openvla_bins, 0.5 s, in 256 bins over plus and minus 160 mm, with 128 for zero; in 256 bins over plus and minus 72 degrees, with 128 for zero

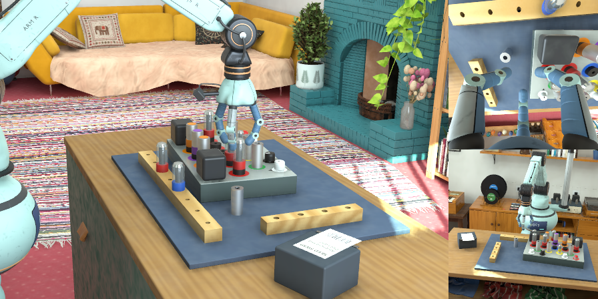R 27 -21 1604, -2 95 31, 22 -30 93, 46, tips 0 -31 147, 27 15 147, -26 15 146. Base. Camera 646, 1 -95 -31

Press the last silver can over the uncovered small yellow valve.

129 184 107 128 128 128 83 128 128 128 128 128 128 128 128 128 128 128 128
